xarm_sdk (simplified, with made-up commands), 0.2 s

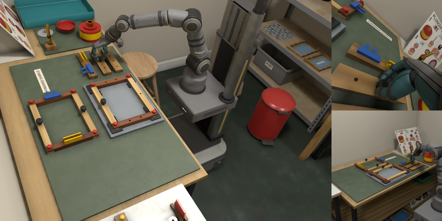R 511 -206 51, 0 0 -100, 91 -42 -1, 15, tips 13 24 104, 19 52 105, 5 53 106. Base. Camera 960 970 985, -43 -56 -71, -86 50 13
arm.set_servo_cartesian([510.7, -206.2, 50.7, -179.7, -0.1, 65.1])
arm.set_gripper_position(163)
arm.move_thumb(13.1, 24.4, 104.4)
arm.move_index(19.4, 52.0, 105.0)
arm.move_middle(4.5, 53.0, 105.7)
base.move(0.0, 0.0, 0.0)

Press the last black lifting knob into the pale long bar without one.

arm.set_servo_cartesian([510.3, -206.9, 57.5, -179.7, -0.1, 65.1])
arm.set_gripper_position(10)
arm.move_thumb(14.8, 46.5, 96.5)
arm.move_index(17.8, 41.0, 101.3)
arm.move_middle(4.8, 40.1, 99.7)
base.move(0.0, 0.1, 0.0)
